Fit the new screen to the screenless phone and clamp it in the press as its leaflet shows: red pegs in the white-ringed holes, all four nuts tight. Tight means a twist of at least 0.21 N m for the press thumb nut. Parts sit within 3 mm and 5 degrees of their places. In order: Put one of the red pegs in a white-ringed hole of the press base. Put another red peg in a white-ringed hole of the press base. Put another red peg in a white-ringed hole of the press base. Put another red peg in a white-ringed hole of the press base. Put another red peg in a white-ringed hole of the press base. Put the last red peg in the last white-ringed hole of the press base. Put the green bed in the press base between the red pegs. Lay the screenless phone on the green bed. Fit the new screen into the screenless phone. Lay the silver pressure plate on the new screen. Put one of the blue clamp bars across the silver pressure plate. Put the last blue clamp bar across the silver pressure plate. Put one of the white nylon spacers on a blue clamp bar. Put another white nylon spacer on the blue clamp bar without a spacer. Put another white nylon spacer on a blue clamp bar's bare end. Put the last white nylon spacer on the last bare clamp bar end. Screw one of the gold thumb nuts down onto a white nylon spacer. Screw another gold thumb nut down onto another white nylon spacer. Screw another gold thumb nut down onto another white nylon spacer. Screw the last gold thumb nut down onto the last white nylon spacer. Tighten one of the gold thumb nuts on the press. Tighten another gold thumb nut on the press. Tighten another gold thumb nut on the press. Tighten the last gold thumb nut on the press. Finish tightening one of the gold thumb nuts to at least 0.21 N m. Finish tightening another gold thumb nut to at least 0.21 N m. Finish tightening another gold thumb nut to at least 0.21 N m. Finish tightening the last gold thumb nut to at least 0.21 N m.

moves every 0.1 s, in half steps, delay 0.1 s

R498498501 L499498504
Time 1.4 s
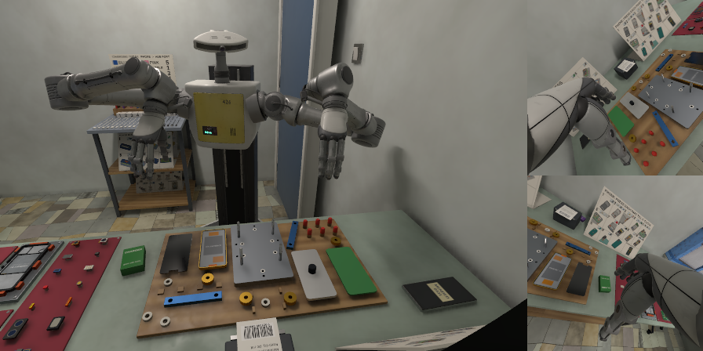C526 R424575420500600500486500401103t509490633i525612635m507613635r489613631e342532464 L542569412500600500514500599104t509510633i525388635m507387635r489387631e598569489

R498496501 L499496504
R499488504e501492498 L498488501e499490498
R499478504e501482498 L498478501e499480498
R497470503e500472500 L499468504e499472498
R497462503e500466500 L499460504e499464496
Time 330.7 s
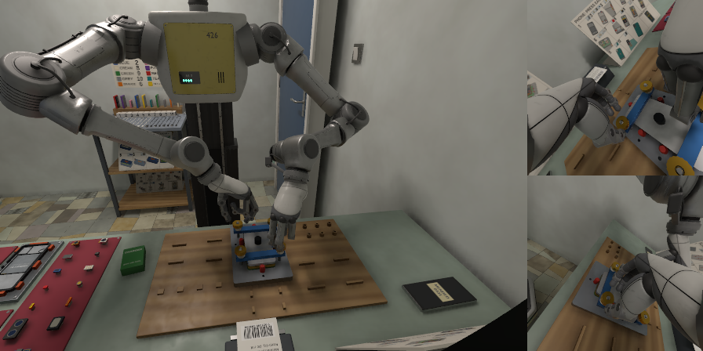C526 R482608404500600499600500509036t514525634i525577635m506577636r489544571e380516391 L512608381500600500529500596036t514476634i526424635m506424635r489456571e574555475

R499514502500486500500t500501500i500501501m501499500 L497514501500484500500i500499500
R496516502500490500500t500502500i500498501m501497500 L499514502500488500500t500497500i500502500m500502500
R496516502t500504499i500499500m500497499 L496516502t500494499i499502500r500500499
R497512501500498500500t501509498i500496499m500495498r500500498 L496512502t500499500i500500501m500501500r500501500
Rt500501500i500498500m500500499r500499500 Lt500499500i499500500r500501500
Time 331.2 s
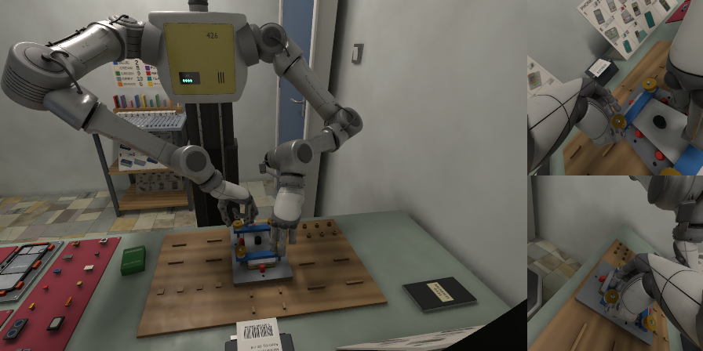C526 R482613404500600500598500519032t515527634i525576636m507575636r489544571e386513390 L512613381500600500518500598032t515473634i526425635m506425635r489456571e570560477

R499498502i500499500m500501500 L499500502t500492498i500504499m500504499r500500499
Rt499496501r500500501 Lt501484496i499508498m500507498r500500497
Rt500499500 Lt501485496m500507498r500500497
Rt500505499i500497500m500498500 Lt501483495i499506499m500506498r500500497
Rt500502500i500499500m500499500 Lt500488497i500503499m500503499r500500497
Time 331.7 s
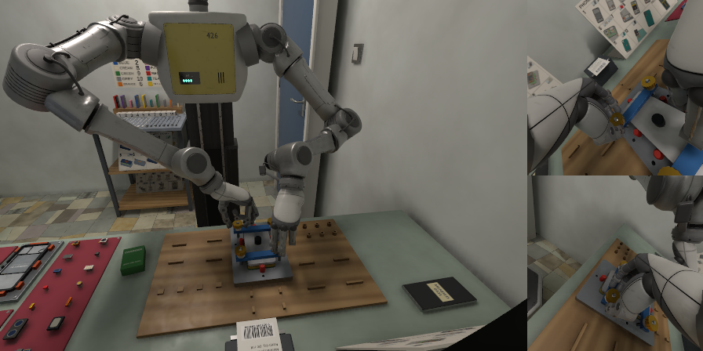C526 R482613404500600500598500520031t515527634i525574635m507574635r489543571e386513390 L512614381500600500518500598023t516468633i525430634m506430634r489457569e569561477

Rt500503500i500499500 Lt501487497i500504499m500505499r500500497
Rt500508498i500497499m500497499r500500498 Lt500488497m500504499r500500497
Rt501513496i499495498m500495498r500500497 Lt500489498i500502500m500503500r500499497
Rt501515496i499494498m500494498r500500497 Lt501483495i499505499m500506498r500499497
Rt502520494i499493498m500493497r500500497 Lt501481494i499506498m500507497
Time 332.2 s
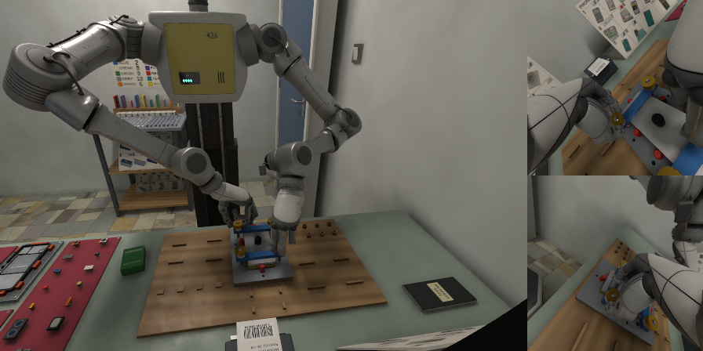C526 R482613404500600500598500520023t515531634i525570634m507571634r489544569e386513390 L512614381500600500518500598022t515469633i525430634m506430634r489457564e569561477

R501498506500526500500t501519494r500500497 L498498499500528500500t502479493i499508498m500509497r500499498
R501500506500568500500t501520494i499492499m499492498r500500497e425630547 L496498500500570500500t502479493
R499498502498596499500t502521494r500501497 L496498500500596500500t502479494r500499499
R498498499497602498500t502521494m499492498r500501497e462646575 L497498501502600501500t502478493r500498499
R500500500497598498500t501521493r500501497 L500498500501596503500t502478493
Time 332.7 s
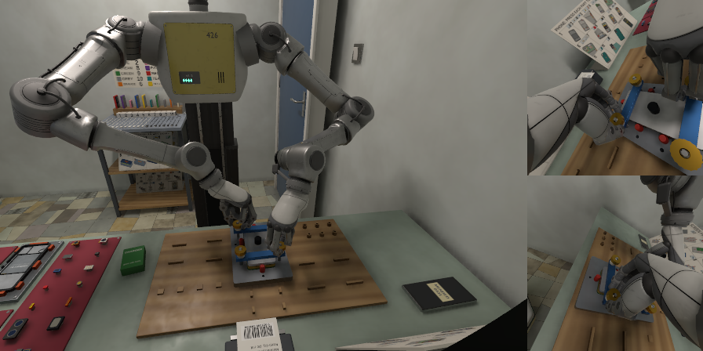C526 R482613404499600501598501479020t516532634i525568635m506570634r489544565e375534398 L512614381501600500557499582021t515468633i525432634m506432634r489455561e578547470

R500500500498594499500t501520494m500491497r500501497 L501498498501592503500t502478493e496408410
R498498499498594499500t501519494m500492497 L501498498502590501500t502479493
R498498499497582501500t500509498i499497499m500496499r500501500e552570552 L496496500502580501500t501491498i499504499m500504499
R497500501496564502500t500499500i500499500m499500500r500499502 L496496500503564502500t500501500i500501500m500501500
R497500501496516502500i500501500m500501500 L496496500502516501500t500501500m500500499
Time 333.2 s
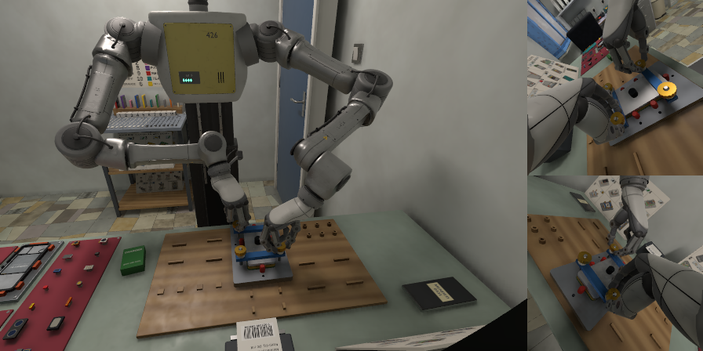C526 R482613404501600501550501413021t516533634i525569635m506570634r489546561e380559415 L513614381501600499599499514021t516468633i526431634m506431634r489453560e578527451

R499498502499456502500e473464468 L497498501501456498500t500501500i500500499m500499500
R496498502500418500500t500501500m500501500 L498498503501418498500e533506549
R496498502500408500500 L495498504499410502500i499501500e523556579
R497498501501408498500 L495498504499408502500i499502500m500501500e502602594
R499498502501402498500t500501499 L495498504497402501500t500498499
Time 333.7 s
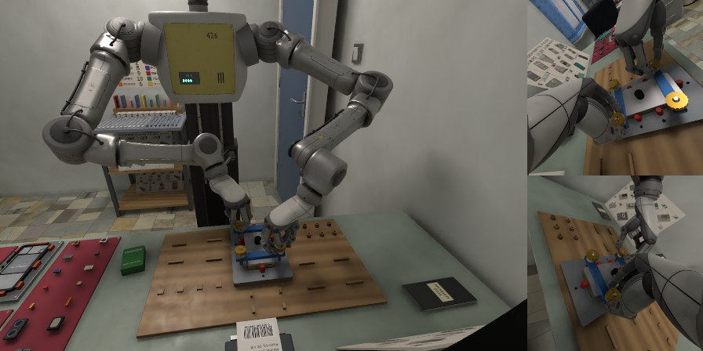C526 R482614404499600499577500437025t515530634i526571635m506572635r489544563e375551408 L512614381501600501588498548025t515471634i526430634m506430634r489453560e581531458

R496498502503392499500t500501500m501501501r500499505e526354422 L497498501496394500500t500499500i500497501m500499501r500502505
R496496500503406499500i500497500m501497501r500499509 L498498499496406500500t500497500i500498501r500503511
R496494495504436498500t500499500i500496500 L500498500497430498500t501489498i500502500m500504499r500502508
R498496499504496498500m501495500r500500504e511476490 L499498502497492498500t502480495i499508498m500509497r500500501
R499498502503562499500t500504499i500500499m500499499e452594538 L496500502498562499500t502477493i499510497m500510496
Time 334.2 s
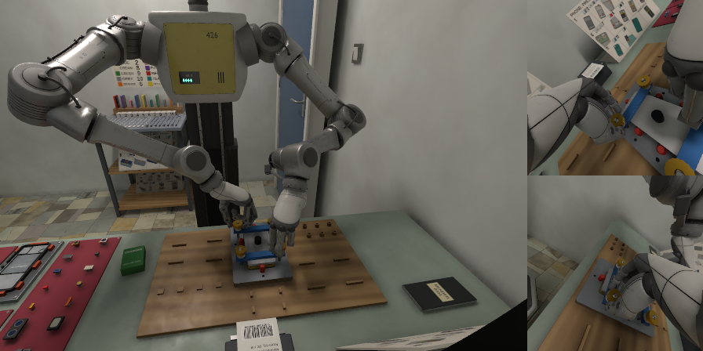C526 R482614404500600499599500513024t515529634i526568635m506571636r489543571e382519392 L512613381499600501525499597025t515471634i525429635m506430635r489456569e571559476

R496500502500596500500t502514497i499497499m500496498r500500498 L494500501499598497500t502478493r500500497
R494498498498604499500t502523494i499493498m499492496r500500497 L497498501500604500500t502478493i499509498m500510496r500500497e543376414
R497498498498602499500t502524493i499490497m499488495r500500497e506620573 L500498500502600501500t502478493i499508498
R498498499497598501500t502521494r500500497 L501498498502596501500t502478493r500499497
R498498499497594501500t501516495i498492497m500490496e551584561 L500496500502592501500t501483495i499506498m500507497
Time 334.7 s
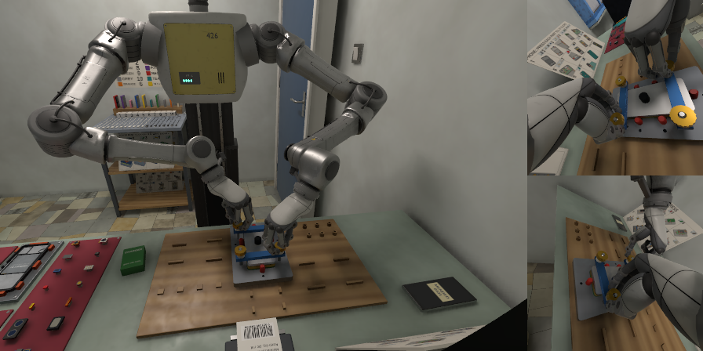C526 R482613404500600501581501442020t516532634i526567635m506570636r489543569e374548406 L512614381501600500585499553020t515468634i526432635m507431634r489456565e581535461

R496498500497578501500t500505499i499498500m500497499r500500501 L497496501501576503500t500495499i499503499m500503499r500500501
R496498500496556502500t500499500i500501500m500501500 L496496500502556504500t500501500i500501500m499500500
R494498501496530502500i500501500 L494496501502532501500t500501500i499500500m500499500
Ri500501500m500501500 L494496501t500501500
Rt500500499i499501500m500502500
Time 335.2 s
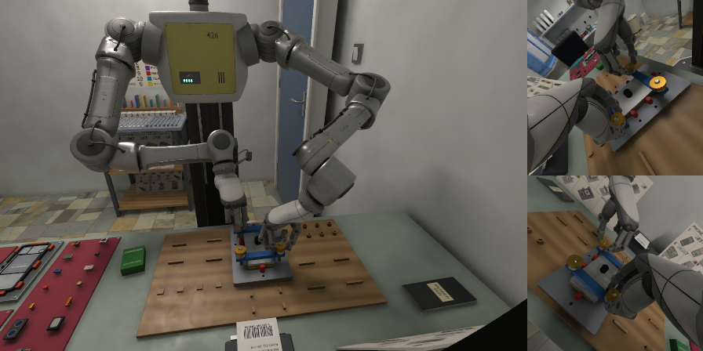C526 R482613404500600500534500406024t515530634i527569635m506571636r489543569e384564418 L512614381500600499600500497024t515470634i526431635m506431635r489455565e575529448

Rm500501500
Li501500500
Lt500498499
Rt500497500i500502499m500503500
Ri500503499
Lt500497500
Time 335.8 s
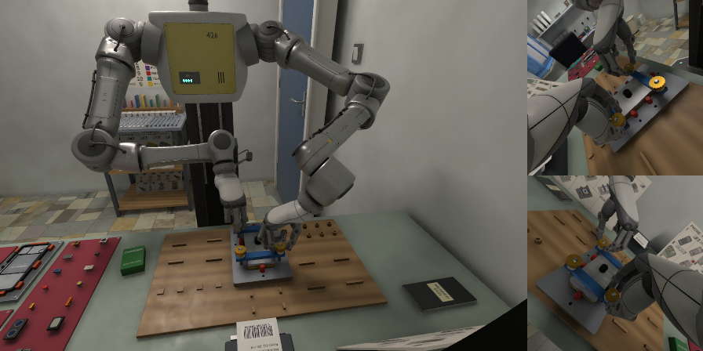C526 R482613404500600500534500406028t515529633i526572635m506574636r489543569e385564418 L512614381500600500600500496025t515471634i526430635m507430634r489455565e574529447

Ri500503501r500500501
Rt500499501r500500502
hold
Lt501497499
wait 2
R499498502e501512513 Lt501496499
Re501542546
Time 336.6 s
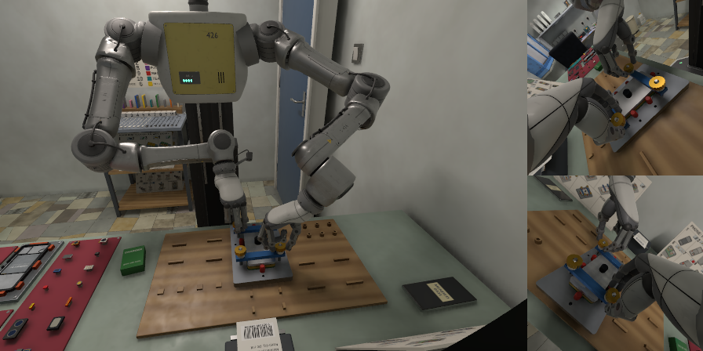C526 R482613404500600500534500406033t515526634i526575636m506576636r489543571e385564418 L512614381500600500600500496024t515471634i526430635m507430634r489455565e574529447

Re504564576
Re510568592
Re519562597
Re526556597
R499500502e534550600
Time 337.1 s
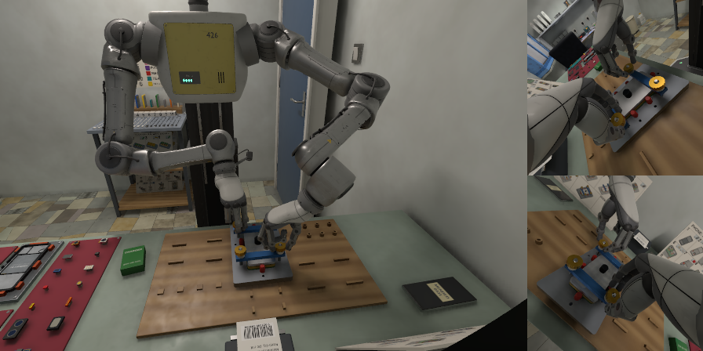C526 R482613404500600501534501406033t515526634i526575636m506576636r489543571e386578437 L512614381500600500600500496024t515470634i526430635m507430634r489455565e574529447

Re541542600
Re536528578
hold
hold
hold
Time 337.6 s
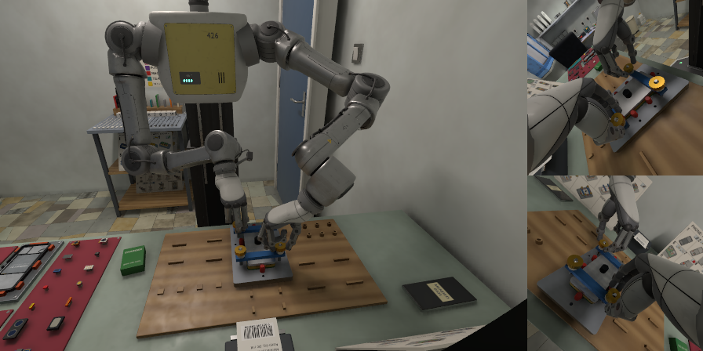C526 R482613404500600500534500406033t515526634i526575636m506576636r489543571e394587458 L512614381500600500600500496024t515470634i526430635m507430635r489455565e574529447

hold
R496498502t500502500i500498500m500498500 Lt501495500
Rt500503500
Rt501508498i500496499m500496499r500500499 Lt501495499
Rt500502500i500499500m500499500r500500501
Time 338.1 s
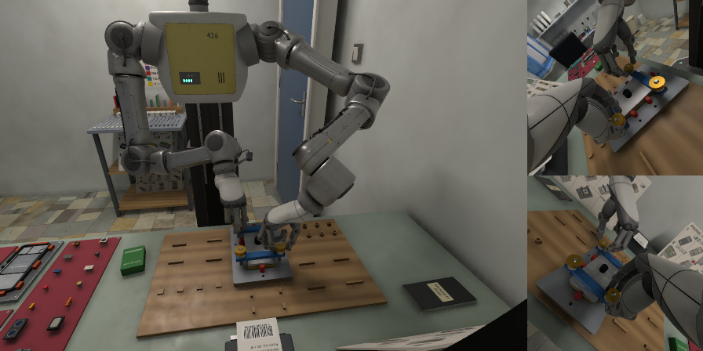C526 R482613404500600500534500406029t515528634i526573636m506574636r489543571e394587458 L512614381500600500600500496024t515470634i526430635m507430635r489455565e574529447

Rt500499500i500499500m500499500
Rr500500501
Li499500500
hold
R497496501500494500500 L496498502500494500500
R497498501500460500500 L499498502501460498500
R499498502501424498500 L500498500499422497500i500501499
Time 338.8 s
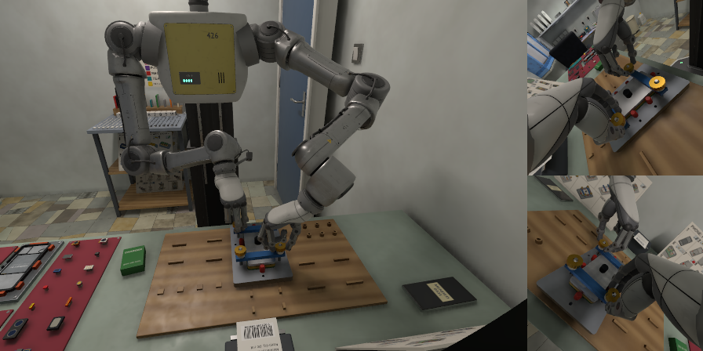C526 R482613404500600500535500406027t515529634i526572635m506572635r489543572e393587457 L512614381500600500600500498024t515470634i525430635m507430635r489455565e575529448

R496498502501408498500 L498498503498406499500i500501499e533536575
R496496502501404498500 L494496506499406502500i500502499e511592597
R497496501501400498500 L495498504497402501500e485620602
R497496501501394498500 L497498501496394500500
R496498500504400498500t500503500i500497500m500497500 L497498501496396500500i500499500r500501506
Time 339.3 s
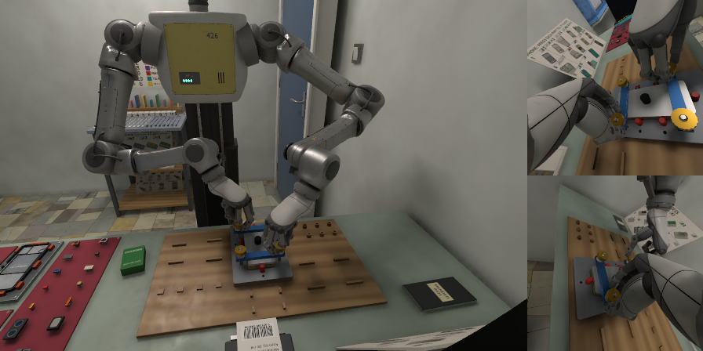C526 R482614404499600499592500460027t515529634i526572635m506572635r489543572e375576435 L512614381501600502572498569024t515470634i526430634m507430635r489455565e579543467

R494496498504422498500t501505500i500495500m500495500 L500498500496418500500t501489498i499503500m500505499r500501504
R497496498504466498500t500502500i500495500m500495500 L500498500497466498500t502481494i499507498m500509497r500499500
R499498502503536499500t500502499i500499499m500498499 L497498501497536498500t502477493i499509498m500509497r500500497
R498498503503588499500t501511497i499495498m500495497r500500498 L496498502498588499500t502477493m500509497r500500497
R498498503501604498500t502520494i498491497m500492496r500500497 L497498501498602499500t502478493r500500497
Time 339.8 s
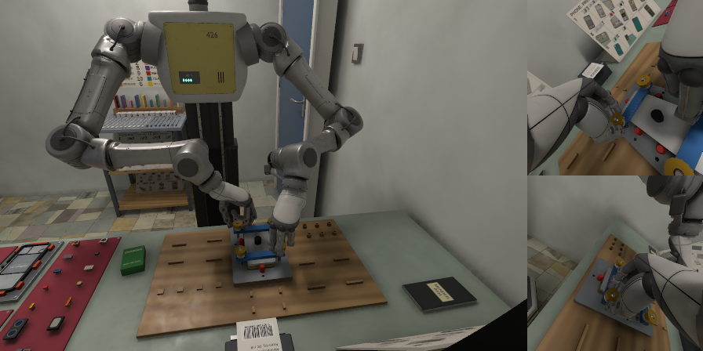C526 R482613404499600500600501501024t515529634i526569636m506570636r489543572e371562419 L512614381500600501537499593021t515469634i525432634m507432634r489456567e572557476

R499498502498602499500t502523492i498490497m500489495r500500497 L500498500500600500500t502478493e532384409
R499498502497600501500t502522493r500500497 L500498500502598501500t502478493r500499497
R499498502497600501500t502520494i498492497m499490496r500500497 L500498500502598501500t502480494m499508497
R497498501497586501500t501509498i499496499m500496499r500500499 L498496499501584503500t501491498i499503499m500504499r500500499
R496498502496564502500t500499500i500499500m500501500r500500502 L496496500502564504500t500501500i500501500m501500500r500501502
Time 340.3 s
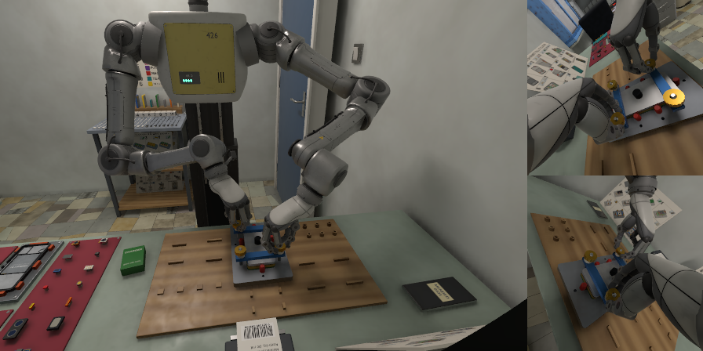C526 R482613404501600501561501421020t516532634i526568635m507569635r489544567e384584449 L512614381501600499596499528020t516468634i526431635m507431635r489455563e579532455

R497498501498510503500i500501500 L497496501503510499500t500501500i500500499m501499500
R497498501499448502500t500499500m500501500 L497498501502448497500t500501500i500500499m500499500
R496498502497410501500e419462411 L498498503501412498500i499500500e530524564
R496498502498398499500 L495498504499402502500e512582596
R499498502501396498500 L496498502497396501500i500501500e485620605
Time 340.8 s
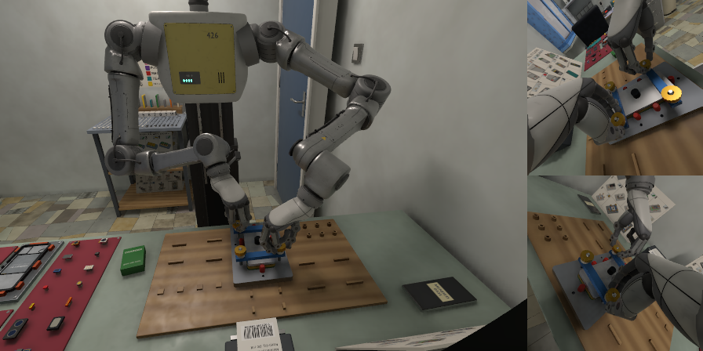C526 R482614404499600500568500427025t515530634i526570635m507571635r489544569e383583447 L512614381501600501593498536025t515471634i526430634m507430635r489456565e579532456

R499496502503392499500 L499498502497390498500
R497496501504396498500i500501500m500498500r500500502 L500498500496394500500t500499500i501500501m500502501r500501507
R494494498504418498500m500495500 L500498500496416500500i500502501m500499500
L499498502497458498500m500499500
R499496502504528498500t500502500m500499499 L499498502498528496500i500505500
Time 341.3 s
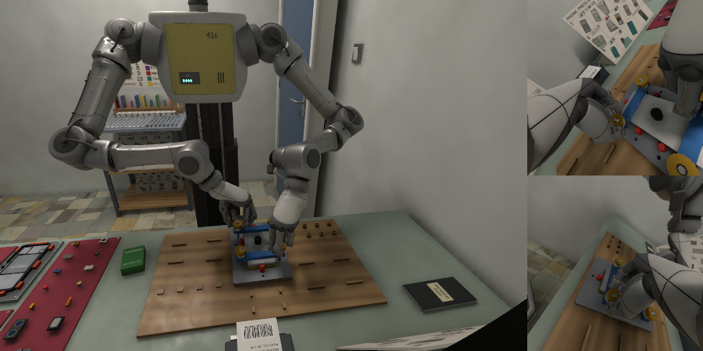C526 R482614404499600499600501507025t515529634i526570635m507570636r489543571e371560417 L512613381499600501530499595025t515472634i526431635m507430636r489457570e569561478

R498498503501582498500t501511497i499496499m500496497r500500499 L498500503499586497500t500498500i500501500
R500498504500604500500t502519495i499491498m499492496r500500497 L501498503498606499500t501489498i499504499m500505499r500499498
R499498502498606499500t502522493i498490497m499489496 L504496500499604502500t502481495i498507497m500509497r500500497e540380412
R499500502497606501500t502521494m499488496r500500497 L507496497502602501500t502476492i498510496m500511496r500500497
R499500502497604501500t501518495i499493498m500490497r500500498 L502494497502600501500t501481494i499509497m500509496r500500498
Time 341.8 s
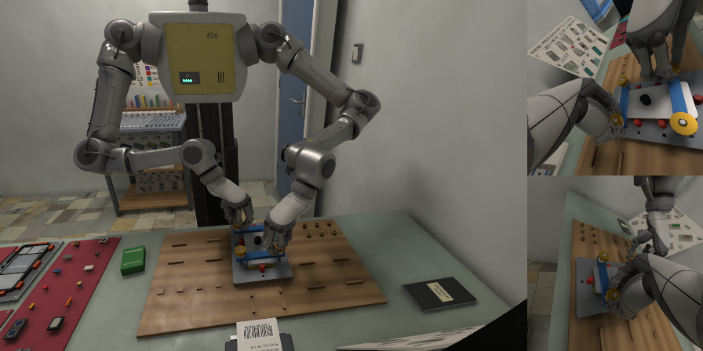C526 R482613404500600501586500448020t516532634i526569635m506569635r489544568e375577436 L512614381501600500580499559021t515469634i525433635m507430635r489456570e579541465

R499498502497586501500t500507498i500497499m500496498r500500499 L499492497501584503500t500493498i500504499m500503499r500499500
R499498502497564501500t500499500i501500500m500501500r500500502 L498492499502564504500t500502500i500501500m500499500r500500502
R499498502498536503500i500501500r500500502 L496492500502538501500i499501500r500500502
R498498503498514503500m500501500 Lt500502500i499501499m500498500
Rt500501500 Lt500501500i499500499
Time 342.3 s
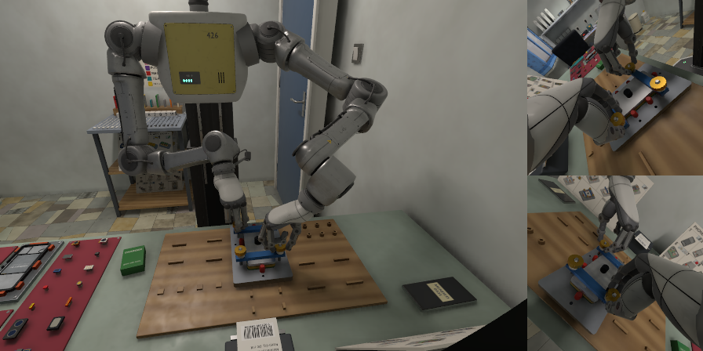C526 R482613404501600501535501406023t515530634i527569635m506571635r489544568e393587457 L512614381500600499600500498025t515471634i526431636m507430635r489456570e574533450

hold
R497498501500498500500 L499498502500498500500
R497500501500470500500i499499500 L502498501501470498500
R498500499500434500500t500501499 L502498501501434498500
R497498501499414497500e419464415 L501500503500414500500i500501500
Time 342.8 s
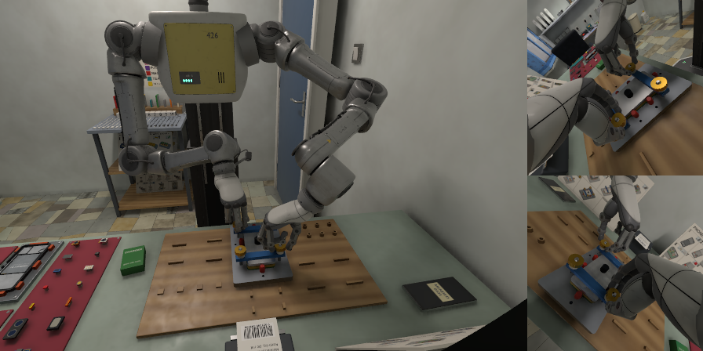C526 R482614404499600500541500409024t515530634i526570635m506571635r489544569e391586455 L512614380500600500600500505027t515472634i525430635m507428635r489456570e575533451

R497496501499410497500i500501500r500500503 L498498503497410501500t500499500i501500500m500501500r500500501e524534567
R497496501501436498500t500499500 L496496502497436501500t501496500m500504500
R497496501503470499500t500508499i499496499m500496499r500500501 L496496502497470501500i500499500m500505500
Rt502520495i499490498m500491497r500500497 L499498502497492501500t500499500i500499500m500505500
R499498502501498498500t503530489i498485495m500486494 Lt500497500i499501500m500501500
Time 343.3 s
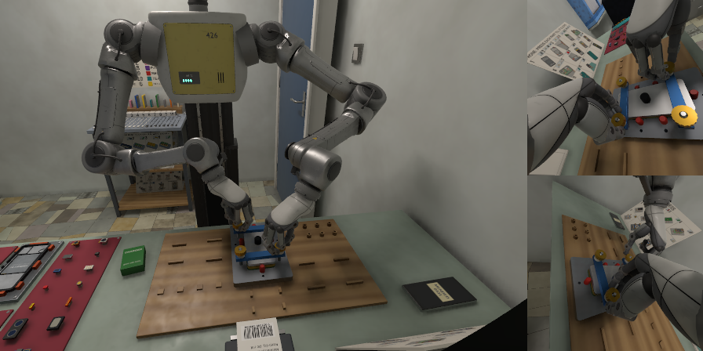C526 R482614403499600499585500448024t515530634i526571635m506570635r489544571e376577437 L512613380501600501580499560025t515471634i526429635m507431635r489456571e580538464

Rt503528490i498486496r500500497 Lt501487497i499507499m500505498r500500498
Rt503529489i498486496m499487495r500500497 Lt502477493i498512497m500510495r500500497
R499498502501510498500t503529489m499487495r500500497 L496498502500510500500t502475491i499512496m499512494r500500497
R499498502500524500500t503529489r500500497 L496498502500524500500t502480493i499509497m499510496r500500497
R499498502500532500500t503529489r500501497 L496498502500532500500t502476492i499512497m499512496r500500497
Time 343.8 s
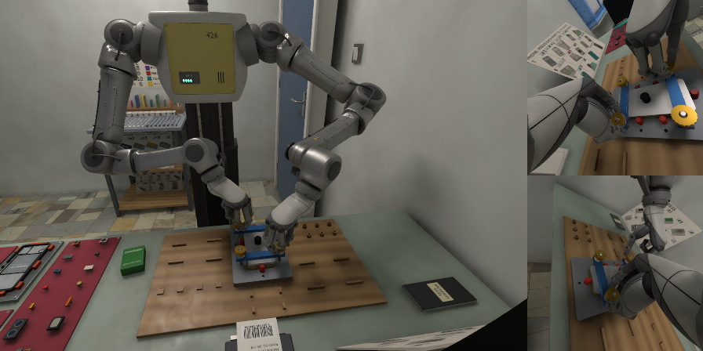C526 R482614403500600500584500446019t516532634i526568635m506568635r489544566e376578438 L512613381500600500581500559021t515468634i525431635m507432635r489456568e580538463

R499498502498534499500t503530489r500501497 L497498501500534500500t502473490i498513496m500513495r500500497
R499498502498534499500t503530489r500501497 L496498502500534500500t503470489i498515495m500513494r500499497
R499498502500534500500t503530489r500501498 L497498505501532498500t503470489r500499497
R499498502499534502500t503530488 L497498505503532499500t503470489i498516495r500499497
R499498502499534502500t503530488r500502499 L497498505503534499500t502471489r500499497
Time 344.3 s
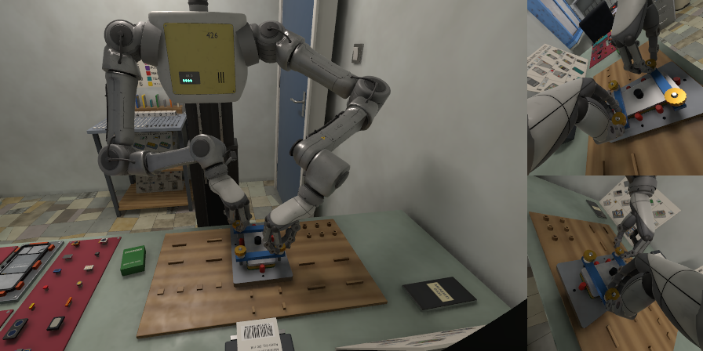C526 R482614403501600501565500424019t516532634i526568635m506568635r489545561e383583448 L513613380500600499595500533019t516467634i526430635m506435634r489455564e579532456

R499498502498536499500t503530488 L497498505500534500500t502471489
R499498502498534499500t503530488i497487495 L497498505500534500500t502471488r500499499
R499498502499524502500t503530488 L496498507500524500500t502471489i497517494m501511495r500499499
Rt502525491i498488496m500489496 Lt502475491i497514495m500509496
R499498502500508500500t501511497i499495499m500495498 L497498505503508499500t500489497i499506498m500504498
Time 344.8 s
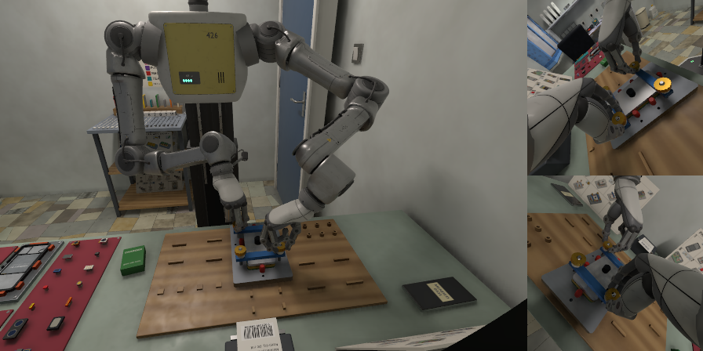C526 R482614404500600500542500409019t516532634i526568635m506568635r489547560e391586456 L512613380500600499600500506019t516467634i526430636m506435634r489454560e576532451

R499498502498512499500t500500499i501500500m500501500 L497498508503512499500t500500499i501500500m499500500r500501501
R499498502498512499500t500499500i500501500 L497498505501512498500t500501500i501500500m500499500
R499498502500510500500i500501500m500501500 L498498506501510498500i500499500
Rt500501500i499501500 Lt500499500i500498500m500500499
R497498501500504500500t500499500i500502500m500501500 L499498502t500501500i500497500m500499499
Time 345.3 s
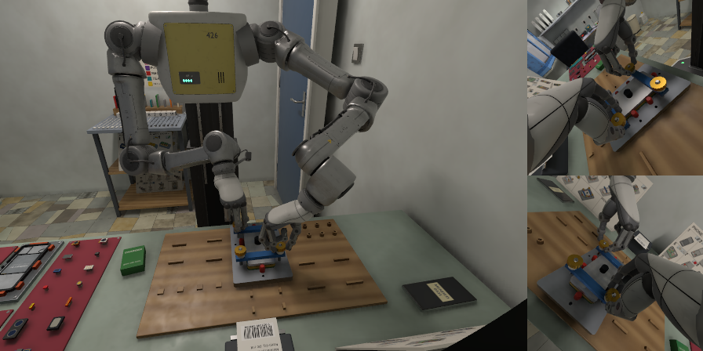C526 R482613404501600500535500406024t515529634i527570635m506570635r489547560e393587457 L512613381500600500600500497024t515470634i526429635m505432635r489455561e574532449

Ri500502500 Li500499500
hold
R499498502499498502500t500501500 L499498502498498499500
R499500502499470502500e468490465 L499498502498470499500e515494514
R499500502500434500500 L499500502499434497500m501500500
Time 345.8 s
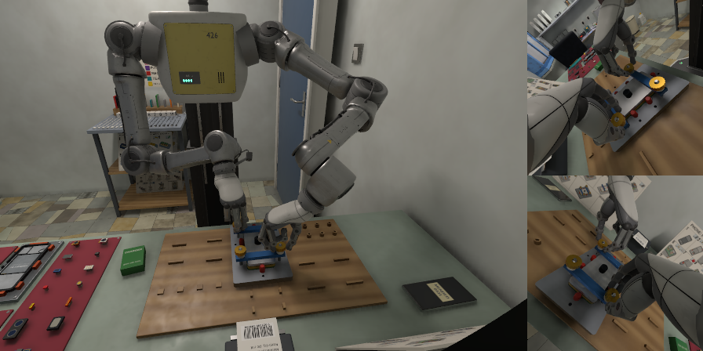C526 R482613403500600500534500406026t515529634i527572635m506571635r489547560e394587458 L512613381500600500600500497026t515471634i526428635m505431634r489455561e574532449

R496498500501412498500 L499498502500414500500
R496496500501410498500t500500501i499499500r500497508 L498498503499412502500t500499500i500501500m502498501r500502507
R497496501501436498500i499496500m501496500r500497511 L495496504496436502500t501496500i500505500m501498501r500502510
R497496501501470498500t500500499i499495500 L496496502496470502500
Rt500500499i500495500m500495500 L499498502497490501500t500501500i500505500
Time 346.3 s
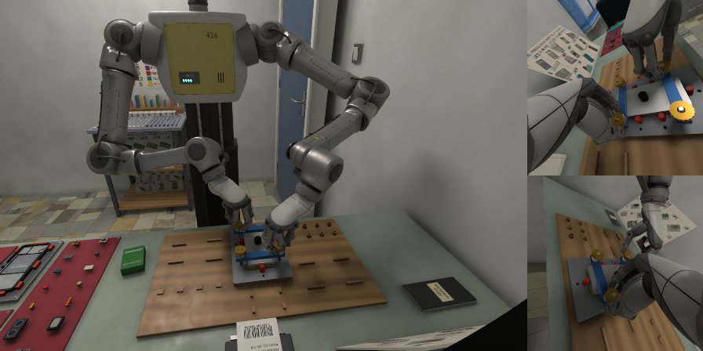C526 R482614403499600499584500445026t515529635i526571635m506570635r489544567e377579439 L512613381501600501582499558026t515470634i526429636m507429635r489457567e581534461

R496498502501498498500t501507498i500498499m500499499 Lt500496499i499503499m500502499
Rt502519496i499493498m499494497r500500498 Lt501484495i498508497m500508497r500500498
Rt503529491i498488495m499488494r500500497 L496498502500502500500t502477493i498511496m499511496r500500497
R499498502500510500500t503531489i497484494m499485493r500500497 L497498501500512500500t502481495i498510497m499507498r500500497
R499498502500524500500t503530489r500500497 L499498502500524500500t502479494i498511497m500507498r500500497
